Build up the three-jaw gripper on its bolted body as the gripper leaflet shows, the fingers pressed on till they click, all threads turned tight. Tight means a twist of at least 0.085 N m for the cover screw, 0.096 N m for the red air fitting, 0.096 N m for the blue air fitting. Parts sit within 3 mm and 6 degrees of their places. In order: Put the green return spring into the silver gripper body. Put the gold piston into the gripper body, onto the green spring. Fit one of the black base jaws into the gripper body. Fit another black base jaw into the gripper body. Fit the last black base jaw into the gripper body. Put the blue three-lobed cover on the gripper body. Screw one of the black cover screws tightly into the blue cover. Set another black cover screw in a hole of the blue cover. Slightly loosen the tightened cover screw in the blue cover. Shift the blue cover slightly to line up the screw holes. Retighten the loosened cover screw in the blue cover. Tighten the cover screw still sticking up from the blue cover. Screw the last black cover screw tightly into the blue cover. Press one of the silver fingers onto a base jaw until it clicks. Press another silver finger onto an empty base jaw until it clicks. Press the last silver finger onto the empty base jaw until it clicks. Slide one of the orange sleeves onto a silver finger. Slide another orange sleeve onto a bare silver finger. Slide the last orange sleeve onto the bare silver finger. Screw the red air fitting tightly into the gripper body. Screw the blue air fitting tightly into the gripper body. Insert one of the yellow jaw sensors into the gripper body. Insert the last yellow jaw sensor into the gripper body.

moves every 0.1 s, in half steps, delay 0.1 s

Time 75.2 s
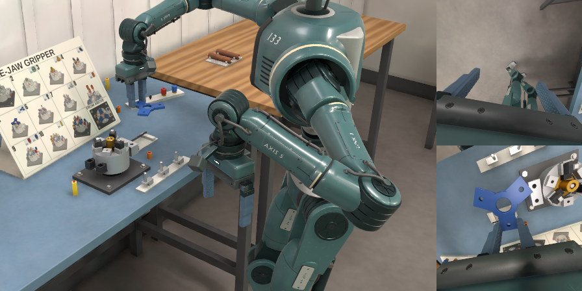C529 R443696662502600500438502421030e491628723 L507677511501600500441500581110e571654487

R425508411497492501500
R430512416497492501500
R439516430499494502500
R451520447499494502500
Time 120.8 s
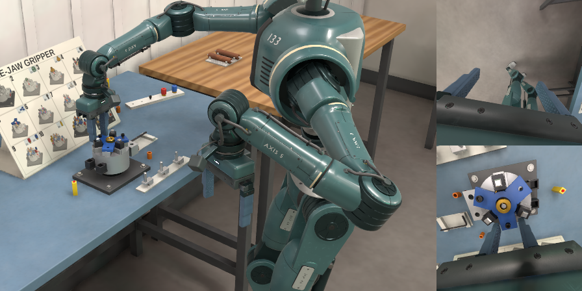C529 R422709637500600500449500414035e475638688 L507677511501600500441500581110e571654487

hold
R500500500500500500487
hold
hold
hold
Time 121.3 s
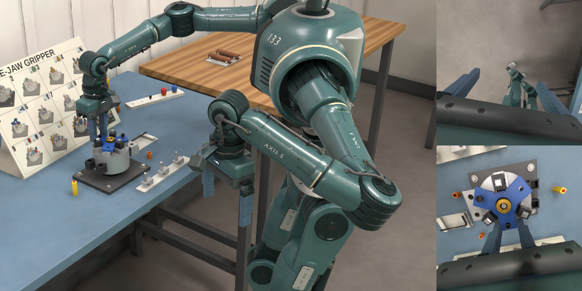C529 R422709637500600500449500414030e475638688 L507677511501600500441500581110e571654487

hold
hold
R500500500500502500504
R500500500500504500500
R500500500500504500500
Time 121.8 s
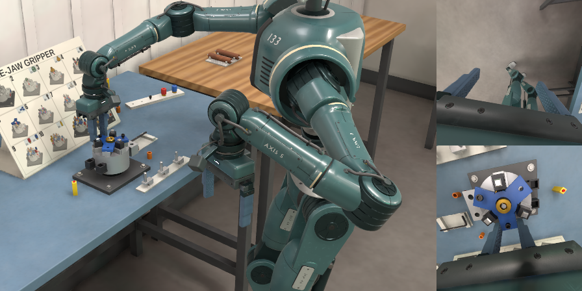C529 R422709637500600500449500414030e475638688 L507677511501600500441500581110e571654487

R500500500500506500500
R499500502500506500500
R501500503500504500500
R502500501500504500500
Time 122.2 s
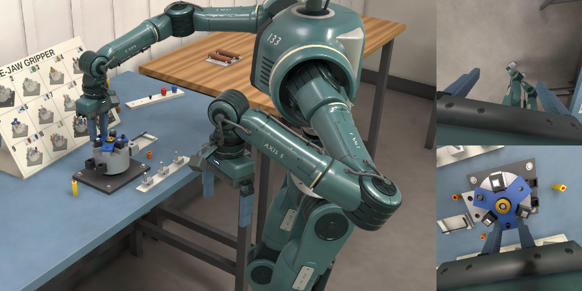C529 R422709637500600500445500417030e475638689 L507677511501600500441500581110e571654487

R500500500
hold
hold
R500500500500500500510
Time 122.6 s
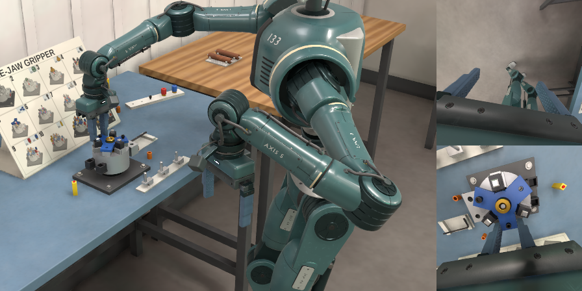C529 R422709637500600500444500417030e475638689 L507677511501600500441500581110e571654487

R500500500500500500505
hold
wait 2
R500496500
R500490500
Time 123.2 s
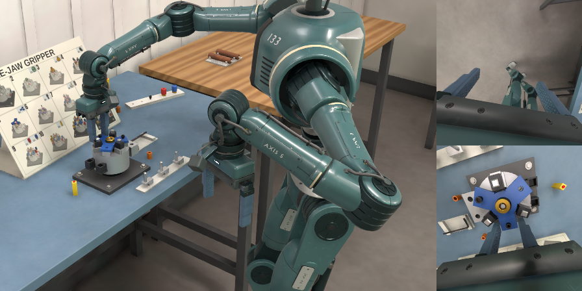C529 R422709637500600500444500417035e475638689 L507677511501600500441500581110e571654487

R503488497
R506490496
R505494498
hold
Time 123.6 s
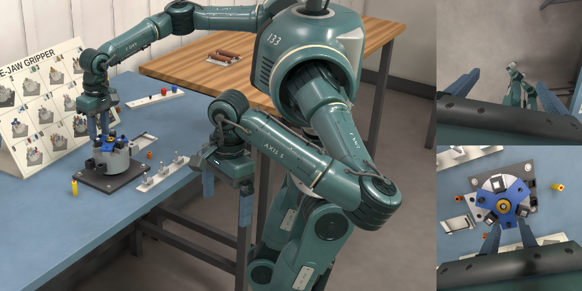C529 R423707637500600500444500417035e475637689 L507677511501600500441500581110e571654487

hold
hold
R500500500500498500480
hold
R500500500500496500500
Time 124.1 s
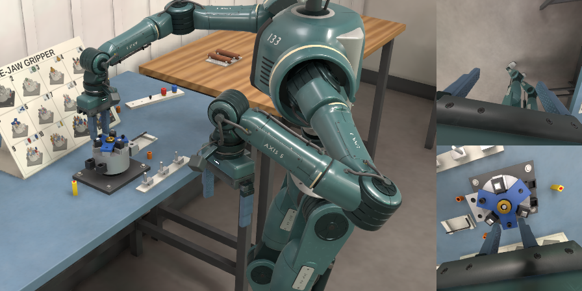C529 R423707637500600500444500417032e475637689 L507677511501600500441500581110e571654487

R500500500500494500500
hold
hold
R500500500500500500485
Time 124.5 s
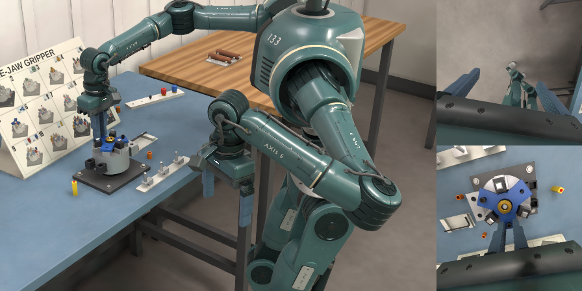C529 R423707637500600500447500415015e475637689 L507677511501600500441500581110e571654487

R500500500500508500500
R500500500500550500500
R500500500500592500500
R500500500500612500500
